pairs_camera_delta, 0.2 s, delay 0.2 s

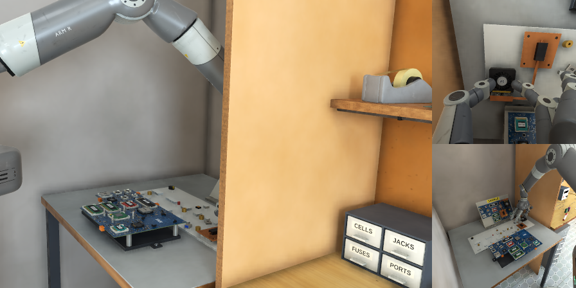R 98 202 1090, -4 98 18, -58 -17 80, 33, tips 0 -30 176, 30 116 164, 0 26 178, -30 116 164. Base. Camera 437, 4 -98 -18

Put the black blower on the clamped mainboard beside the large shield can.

position x=-1 y=-11 z=-2 grip=-15 thumb thumb_x=+0 thumb_y=+3 thumb_z=-1 index index_x=+0 index_y=-5 index_z=+4 middle middle_x=+0 middle_y=-6 middle_z=-1 ring ring_x=+0 ring_y=-4 ring_z=+3 | base forward=+0 left=+0 turn_left=+0.0
